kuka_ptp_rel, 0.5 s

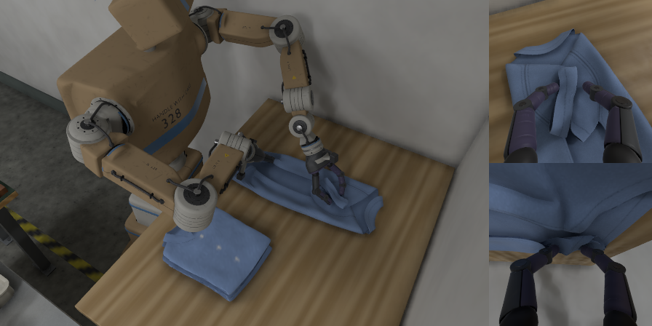R joints 81 13 -93 110 -46 -18 0, 317 82 829, 6 66 -75, -100 9 0, 34, tips 0 -26 146, 0 24 147. L joints 102 1 -125 78 -31 -17 -130, 581 13 832, 60 -31 -74, -46 -89 0, 38, tips 0 28 146, 0 -27 147. Torso joints 416. Base. Camera 622 -723 1744, -28 61 -74, 92 39 -2

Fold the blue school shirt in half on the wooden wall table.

R: PTP_REL {A1 0.43, A2 0.39, A3 0.02, A4 0.54, A5 -0.99, A6 0.40, A7 0.86}
R: GRIP(36.2)
L: PTP_REL {A1 -0.30, A2 -0.83, A3 0.21, A4 0.16, A5 0.28, A6 -1.02, A7 0.15}
L: GRIP(40.5)
L: SET_thumb({thumb_x 0.0, thumb_y -2.2, thumb_z 0.1})
L: SET_index({index_x 0.0, index_y 1.0, index_z 0.1})
